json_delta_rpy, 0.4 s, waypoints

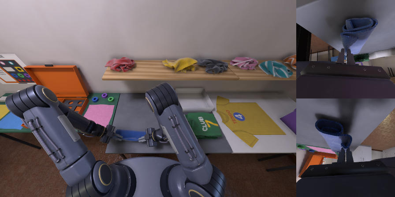R 298 53 62, 5 74 -67, -97 -11 -20, 4. L 309 198 63, -5 -74 -67, 95 -25 20, 8. Base. Head 0 48. Camera 52 2 771, 67 0 -74, 0 -100 0

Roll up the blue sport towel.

{"right": {"position": {"x": 0.2, "y": -1.3, "z": -28.2}, "rotation": {"roll": -0.5, "pitch": -2.6, "yaw": 2.8}, "grip": 0.01}, "left": {"position": {"x": -0.2, "y": 0.9, "z": -28.6}, "rotation": {"roll": 0.3, "pitch": -2.5, "yaw": -2.3}, "grip": 0.06}, "base": {"forward": 0.1, "left": 0.1, "turn_left": 0.0}, "head": {"pan": 0.1, "tilt": 0.0}}
